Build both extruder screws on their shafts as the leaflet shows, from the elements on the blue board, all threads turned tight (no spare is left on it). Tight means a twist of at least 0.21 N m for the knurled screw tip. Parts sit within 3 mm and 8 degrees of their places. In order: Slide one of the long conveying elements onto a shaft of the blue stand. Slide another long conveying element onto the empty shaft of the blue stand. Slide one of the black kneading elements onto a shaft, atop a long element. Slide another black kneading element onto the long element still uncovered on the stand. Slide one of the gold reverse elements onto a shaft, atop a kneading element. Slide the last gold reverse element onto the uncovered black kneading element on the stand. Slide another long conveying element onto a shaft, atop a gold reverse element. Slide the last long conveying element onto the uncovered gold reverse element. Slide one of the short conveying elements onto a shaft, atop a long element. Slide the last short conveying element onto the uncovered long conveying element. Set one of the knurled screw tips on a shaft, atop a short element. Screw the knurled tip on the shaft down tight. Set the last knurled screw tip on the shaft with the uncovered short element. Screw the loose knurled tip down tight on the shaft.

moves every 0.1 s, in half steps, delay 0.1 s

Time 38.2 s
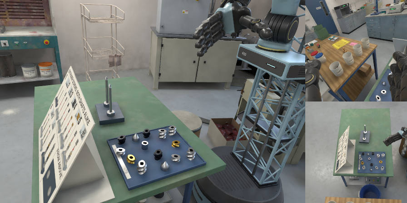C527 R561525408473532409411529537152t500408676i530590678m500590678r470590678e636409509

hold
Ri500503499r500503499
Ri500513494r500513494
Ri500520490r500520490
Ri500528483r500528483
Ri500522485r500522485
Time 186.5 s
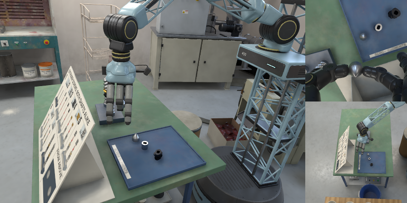C527 R478594426500600500507500400025t500474658i530598675m500522660r470596675e547484509

R464478537500460500500
R464478537500462500500e491514529
R464480537500462500500
R464478537500462500500
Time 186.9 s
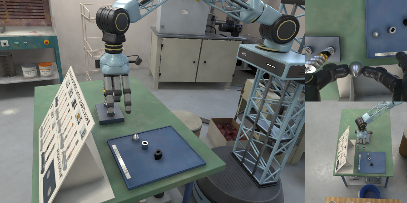C527 R471589433500600500535500406025t500474658i530595676m500522660r470595676e546486514

R465478535500462500500
R464478537500462500500
R465482541500462500500i500501499r500501499
R468482540500464500500
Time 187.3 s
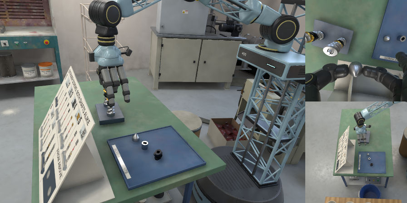C527 R463585441500600500559500419025t500474658i530595676m500522660r470595676e544488518

R473486535500468500500
R478492532500472500500i500501500m500494497r500501500
R487500530500482502500i500501500r500501500
R496504524501490502500
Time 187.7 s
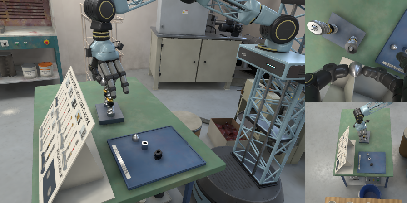C527 R458583448500600500575500434025t500474658i530597675m500522660r470597675e543490522

R501504515
hold
hold
hold
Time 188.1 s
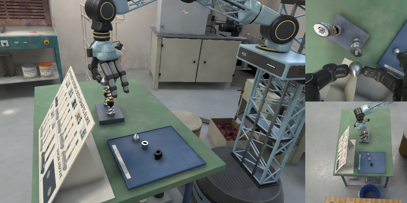C527 R458584450499600500577501436025t500474658i530597675m500522660r470597675e543489524

hold
R510498511498500500500
R518498521e500490533
R521498526
R518500521
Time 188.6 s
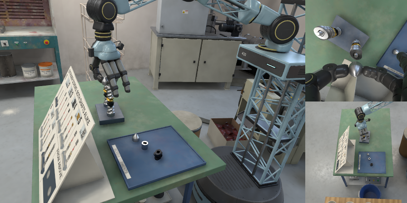C527 R459584452499600500577500436025t500474658i530597675m500522660r470597675e544488527

R513504513500500498500
R508506510
R505508505
R501510502
